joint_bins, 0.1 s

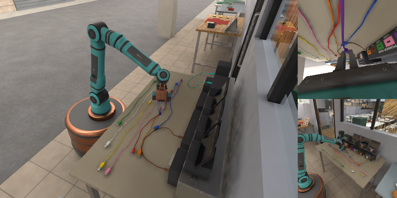R joints 19 6 109 -54 55 93, 673 -363 75, 8 -72 -69, 99 12 -1, 12. Camera 773 -1183 783, -17 79 -60, 98 22 1

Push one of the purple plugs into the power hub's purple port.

130 126 129 130 117 114 1
